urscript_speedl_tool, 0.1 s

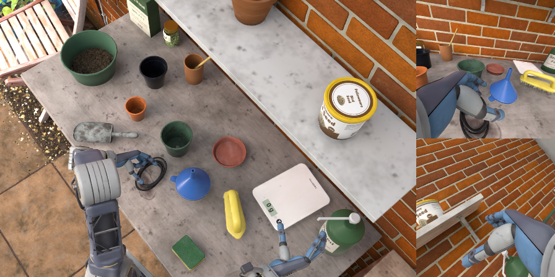R 242 1106 315, 25 -10 96, 93 -23 -27, 81, tips 13 -10 103, 18 89 104, 3 90 105, -11 90 102. L -168 1416 597, 69 57 -45, -53 -2 -85, 41, tips 13 -2 105, 12 -76 106, 5 -37 62, -8 -33 55. Camera 1528, 2 89 45, 100 -2 0

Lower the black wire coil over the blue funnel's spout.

speedl(in_tool([0.000, 0.000, 0.000, 0.00, 0.00, 0.00]), a=5) # right
rq_move(0) # right
set_thumb([0.000, 0.000, 0.000]) # right
set_index([0.000, 0.000, 0.000]) # right
set_middle([0.000, 0.000, 0.000]) # right
set_ring([0.000, 0.000, 0.000]) # right
speedl(in_tool([-0.128, 0.050, -0.006, 0.13, -0.57, -0.07]), a=5) # left
rq_move(125) # left
set_thumb([0.000, 0.000, 0.000]) # left
set_index([0.000, 0.000, 0.000]) # left
set_middle([0.000, 0.000, 0.000]) # left
set_ring([0.000, 0.000, 0.000]) # left
